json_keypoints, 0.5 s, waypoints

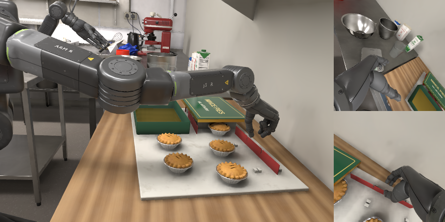R 688 -448 72, 15 14 -98, 95 -30 10, 19, tips 15 30 124, 23 64 126, 6 64 125, -10 40 66, -21 39 59. L 412 321 275, 47 -70 -54, -67 -68 29, 96, tips 15 12 123, 21 -106 124, 4 -106 125, -13 -107 122, -28 -104 102. Base. Camera 78 -942 375, 47 82 -33, 88 -48 7
{"right": {"points": [670.3, -464.8, 189.7, 670.1, -442.3, 70.3, 706.9, -454.1, 74.3], "thumb": [14.5, 30.1, 124.2], "index": [23.5, 64.0, 125.6], "middle": [6.5, 63.9, 125.4], "ring": [-9.7, 39.9, 66.0], "little": [-21.5, 39.1, 59.5]}, "left": {"points": [355.4, 405.0, 339.7, 373.1, 281.7, 292.3, 451.4, 360.4, 258.6], "thumb": [15.0, 12.0, 123.1], "index": [21.1, -105.6, 124.2], "middle": [4.0, -106.2, 125.3], "ring": [-12.6, -106.9, 121.5], "little": [-28.2, -104.4, 102.2]}, "base": [0.0, 0.0, 0.000]}

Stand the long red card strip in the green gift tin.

{"right": {"points": [666.2, -465.2, 152.7, 665.4, -442.5, 33.2, 703.4, -454.7, 37.3], "thumb": [14.5, 29.0, 124.4], "index": [23.6, 64.5, 125.7], "middle": [6.6, 64.4, 125.5], "ring": [-9.6, 40.0, 66.4], "little": [-21.4, 39.1, 59.8]}, "left": {"points": [355.3, 404.9, 339.7, 373.0, 281.6, 292.3, 451.3, 360.3, 258.6]}, "base": [-0.1, 0.0, 0.000]}
